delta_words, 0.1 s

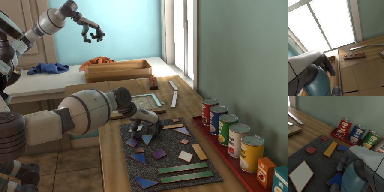R -22 633 1175, -2 99 17, 98 -1 20, 24, tips 24 27 134, 26 89 136, 9 54 84. L -336 348 1927, 7 99 -15, -90 0 -43, 19, tips 24 -31 133, 26 -85 135, 8 -55 93. Camera 641, -2 35 94, 100 6 0

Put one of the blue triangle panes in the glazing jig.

R up 2 tipaway 0 close 15t502521493i503479491m500500496 L right 1 near 1 open 1t500500500i500500500m500500499
